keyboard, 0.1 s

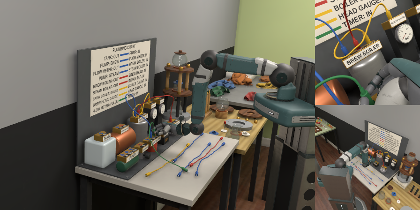R 14 690 1874, -88 35 -33, -36 -3 93, 2, tips 20 34 106, 18 57 109, 7 45 62. Base. Camera 777, 2 27 96, 100 -6 0

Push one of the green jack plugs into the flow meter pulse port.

> z4 thumb 0 -3 1 index 0 2 0
